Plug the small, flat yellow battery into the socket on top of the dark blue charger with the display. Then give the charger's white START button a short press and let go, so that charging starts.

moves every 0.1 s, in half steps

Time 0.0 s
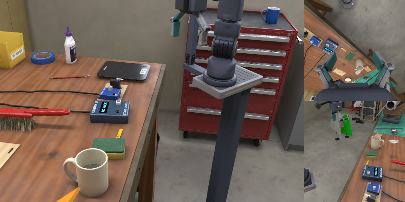C530 R528573462499600495564497423096e570518527

R500500500500500500460
R493502497497508504460
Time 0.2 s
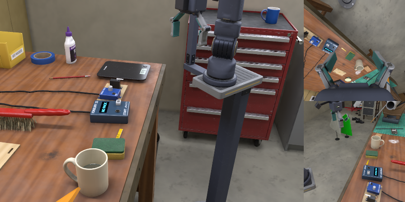C530 R528573462499600495563497422096e570518527

R483506493494518511460
R473510491484528519500
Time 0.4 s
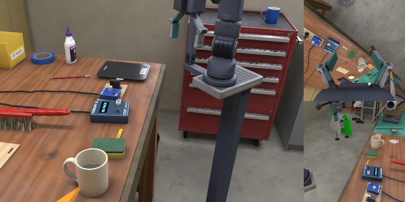C530 R526574461493599492556497417089e570518528

R463512489475534526460
R460516486469534525460
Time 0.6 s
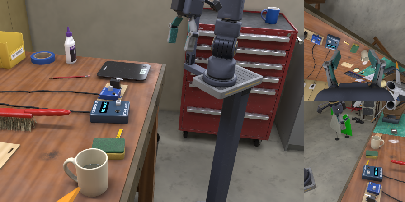C530 R522576460482597484545493411073e572518531

R460516484463534522460
R462518487459532521468
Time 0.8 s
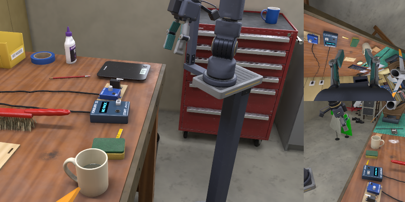C530 R517578458472592473534483408054e574518535

R462520487458528519500
R458526484455528512500
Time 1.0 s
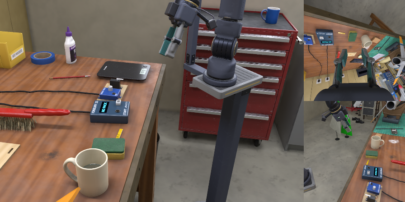C530 R513580457463585462526471408036e576519538

R450534483452532505500
R441546481456542494500
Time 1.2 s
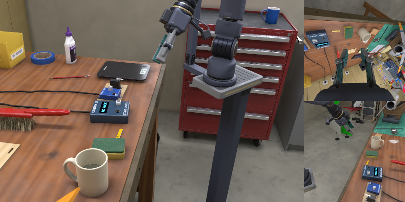C530 R507584455457577453514455412036e576519538

R431560479465552481500
R432564481482556476500
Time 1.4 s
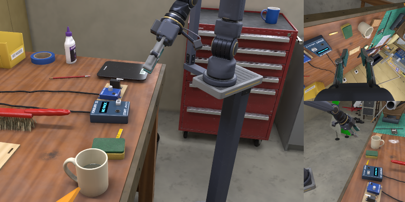C530 R500591452454576454492445417036e573518531

R446560486499556473500
R457552490511552474500
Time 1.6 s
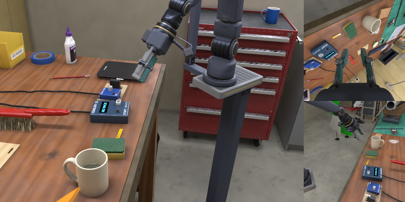C530 R494598451454582465470448420036e567518522

R463548493517550477500
R469544494518550481500
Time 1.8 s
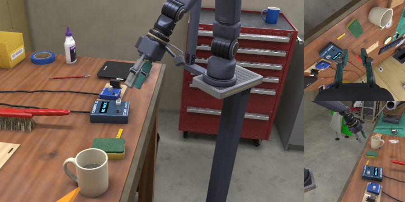C530 R490603450456587479451457424036e562519514

R472542495519548483500
R474542495521548484500
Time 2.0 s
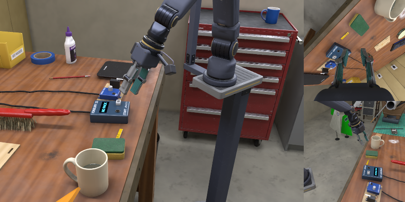C530 R487607449459591494435467432036e556522506

R476540496521548484500
R480538496521546486500
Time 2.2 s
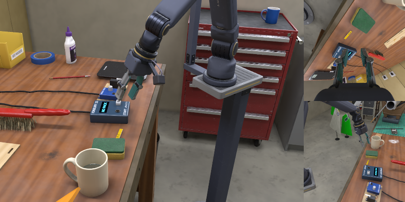C530 R485612449465593508422476443036e551526497

R482538497523544488500
R484538497525544488500
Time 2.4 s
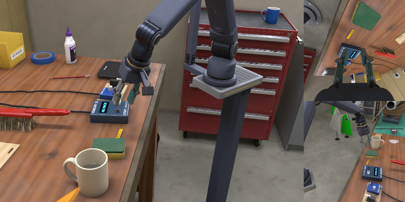C530 R483616449472593522412485455036e547531489

R486538497526544491500
R488538498528544491500
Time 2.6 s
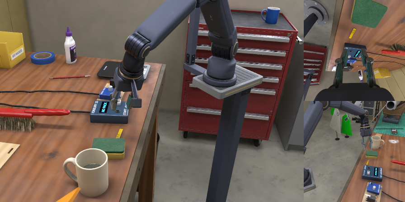C530 R482620448481591536405492469036e542539480

R488536498528542491500
R488536500528542493500
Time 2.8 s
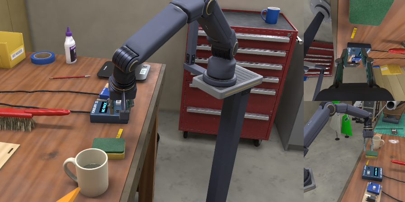C530 R480624448491587548401498485036e536548473

R490538498528544493500
R490538498525540497500
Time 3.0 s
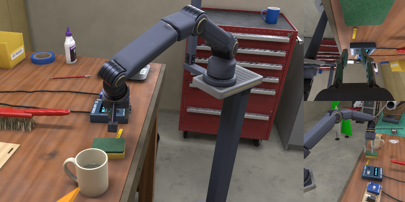C530 R479628448502582558400501502036e531560468

R492538500518534501500
R494534501510522502500
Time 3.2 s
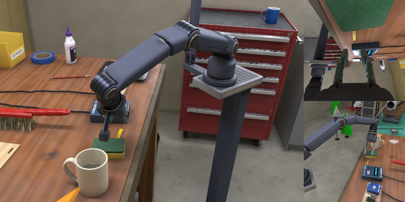C530 R479632448508578562401500513036e526570465

R496524499
R498514498500502500500
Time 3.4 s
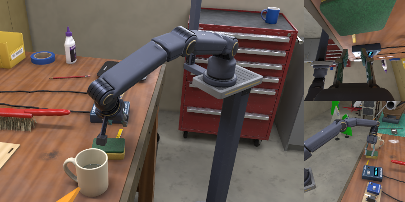C530 R478634448509578562401500515036e525574464

hold
hold
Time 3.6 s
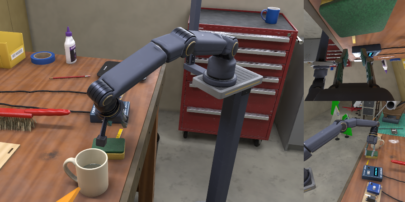C530 R478635448509578562401500515036e524575464

hold
hold
R501514504
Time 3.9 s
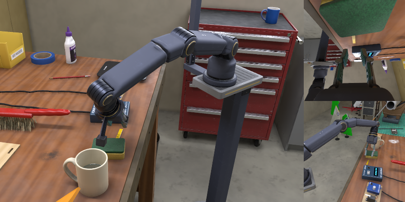C530 R478635448509578562401500515036e524575464

R501528506
R501536506
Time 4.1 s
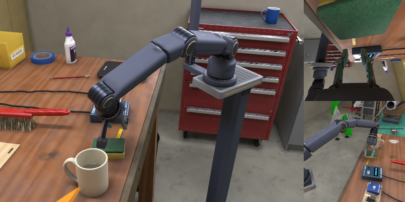C530 R478638448509578562401500515036e524575464

R501538504
R502534502
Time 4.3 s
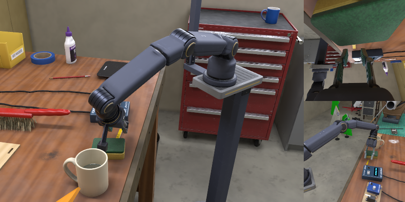C530 R478642449509578562401500515036e524576464

R500530502
R500522500
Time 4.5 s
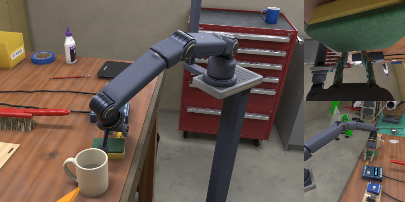C530 R478645449509578562401500515036e524578464

R500514500
R500508500
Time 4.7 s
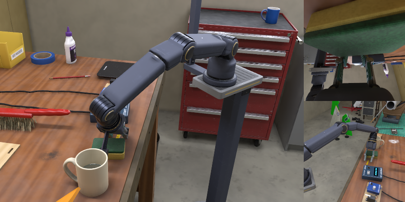C530 R478647449509578562401500515036e524579464

hold
R500504500500500500464
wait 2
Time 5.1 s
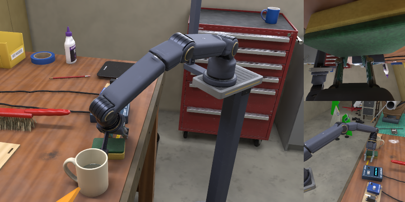C530 R478647449509578562401500515036e524579464

hold
hold
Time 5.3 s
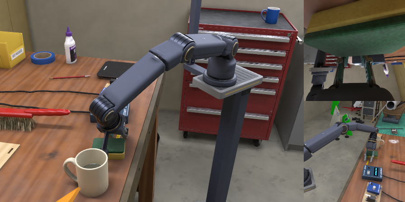C530 R479647449510578562401500515029e524579464

hold
hold
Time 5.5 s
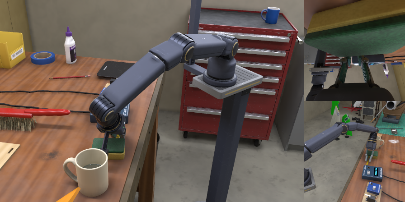C530 R479647449510578562401500515013e524579464

hold
hold
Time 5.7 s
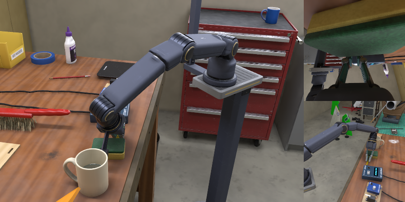C530 R479647449509578562401500515011e524579464

hold
hold
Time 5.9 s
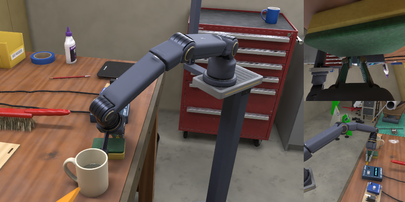C530 R479647449509578562401500515010e524579464

hold
R499482504498500500500
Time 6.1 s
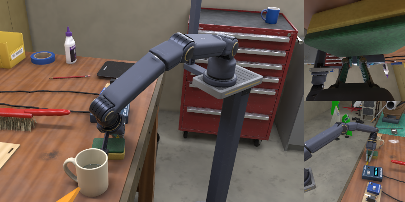C530 R479647449509578562401500515010e524579464

R499458506494500501500
R497434507479504504500
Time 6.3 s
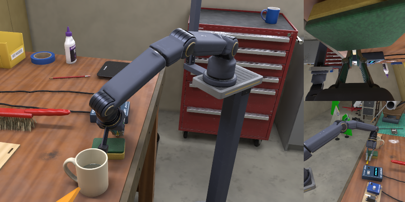C530 R478642450509579560401500515010e524574465

R497426514466508506500e522388545
R498426524458512506500e527378562
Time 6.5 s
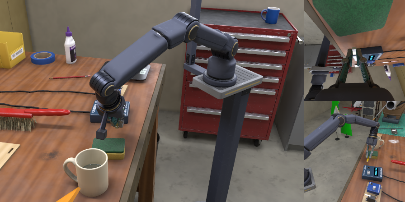C530 R478634451509587549402500518010e527562470

R496432530454516508500
R496440534453520512500
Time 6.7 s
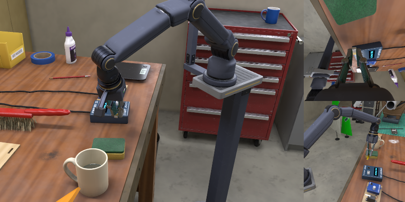C530 R478627454508594533403500524010e530549478

R495448538455524514500
R494456544456528516500
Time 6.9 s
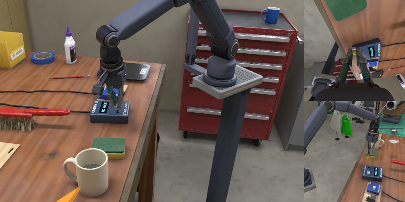C530 R477621458505599515405500532010e533539487

R495464546456530516500
R497474548460534519500
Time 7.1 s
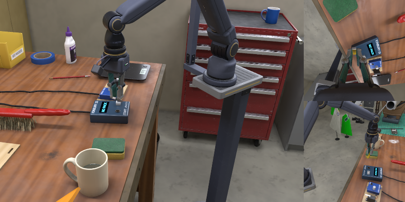C530 R477617463499600498410500543010e538531497

R499480549461538521500
R499486549463540522500
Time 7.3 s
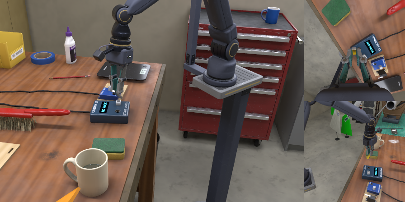C530 R477615469490598484417501556010e544526505

R499492549467542522500
R501498547471546525500
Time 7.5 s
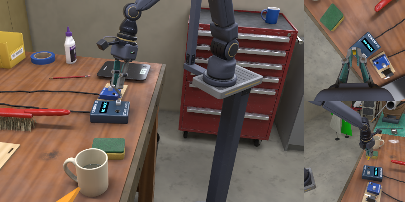C530 R477614474478594474427502568010e549522512

R504504543474548528500
R505510540481550527500
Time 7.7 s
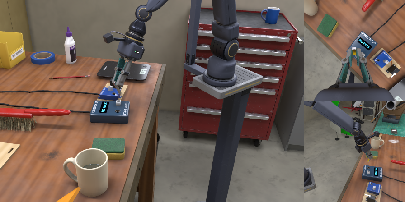C530 R477614479463588470441503580010e555520516

R504512535485550526500
R503512525490540522500
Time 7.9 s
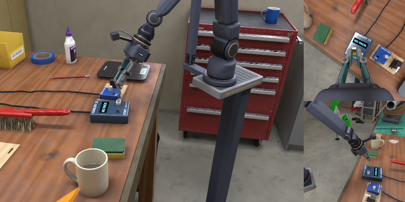C530 R478616483449582473457503590010e559519518

R503512515494530519500
R502512511495526515500
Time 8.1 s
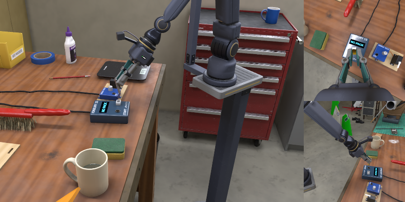C530 R478617485440577477468503595010e560519517

R502512511497526514500
R502516511499532518500
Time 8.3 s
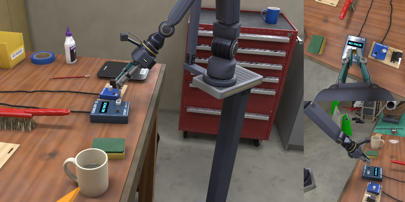C530 R478618486434573482477503597010e560519515

R504522509500536520500
R505522507503530517500
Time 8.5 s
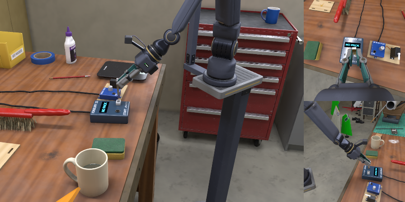C530 R479620487427568492491502600010e559521510

R503520505504522513500
R502516502500512508500
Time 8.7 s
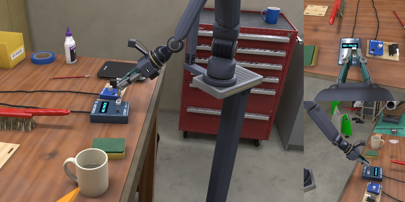C530 R479622488423564500499500600010e558522504

R500512500499506504500
R500508498500502500500
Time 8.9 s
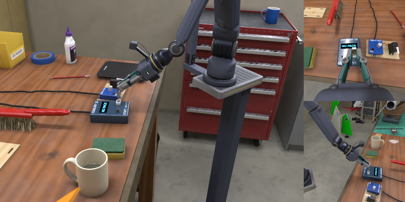C530 R479624488422562501502500600010e557523501

hold
R500500500
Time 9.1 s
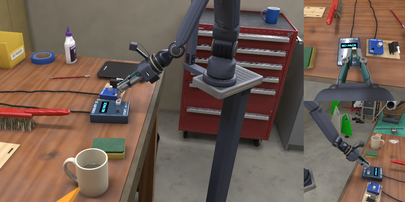C530 R479624488422563502502500600010e557523501

hold
hold
hold
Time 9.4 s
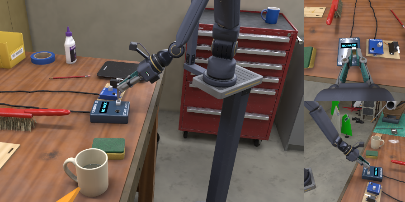C530 R479624488422563502502500600010e557523501

R500506500
R500512500
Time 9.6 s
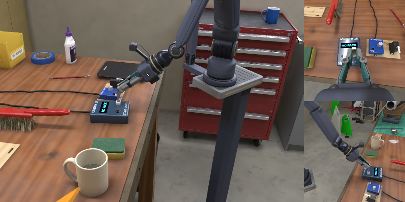C530 R479625488422563501502500600010e556523501

R500514502
R500510502
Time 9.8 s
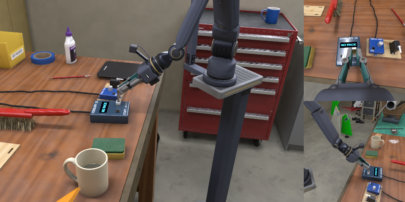C530 R479627488422563502502500600010e555524499

R500508500
R500508500
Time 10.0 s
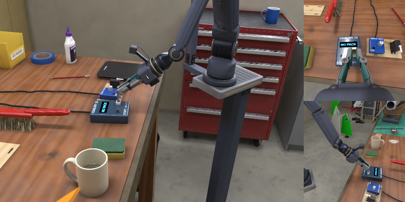C530 R479627488422563502502500600010e555525498

R500508500
R500506500
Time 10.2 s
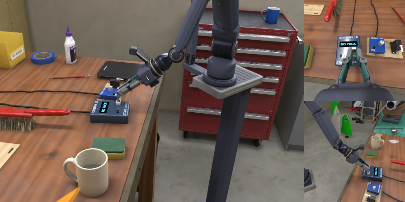C530 R479628488422563501502500600010e554525498

R500504500
hold
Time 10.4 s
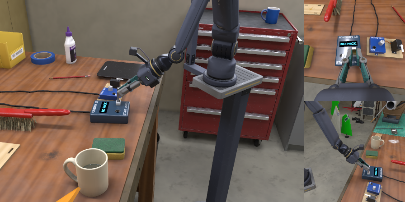C530 R479629488422563502502500600010e554525497

hold
hold
R500504500
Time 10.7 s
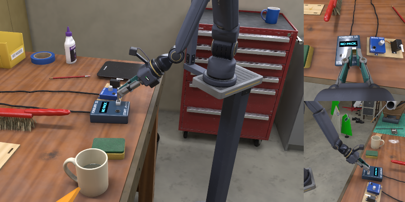C530 R479629488422563502502500600010e554525497

R500508500
R500510500
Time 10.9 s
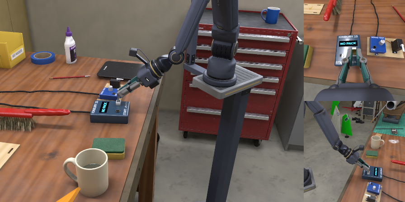C530 R479630488422563502502500600010e553526496

R500508500
hold
hold
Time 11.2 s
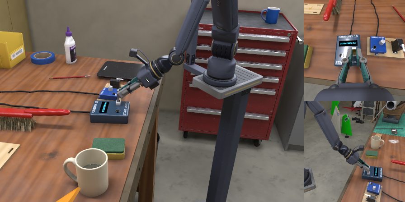C530 R479630488422562502502500600010e552526496

R500502500500500498526
R500500500
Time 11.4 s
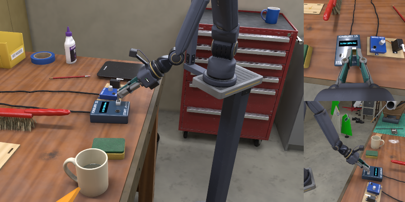C530 R479630488422563502502500600010e553526496

hold
hold
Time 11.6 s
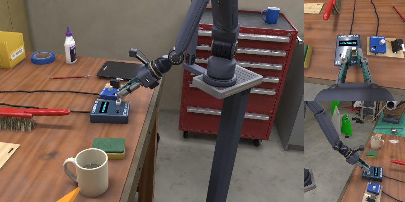C530 R479630488422563502502500600019e553526496

hold
hold
